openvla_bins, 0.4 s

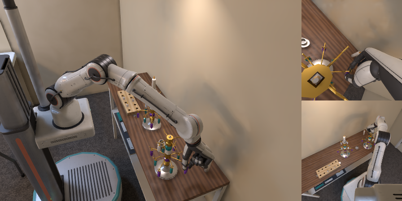R 182 316 964, -25 89 38, 83 -1 56, 0, tips 29 50 176, 30 82 178, 8 57 91, -14 54 84, -30 54 77. Base. Camera 945, 3 -80 -60

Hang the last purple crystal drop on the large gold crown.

117 130 136 128 128 128 0 128 128 128 128 128 128 128 128 128 128 128 128 128 128 128 128 128 128
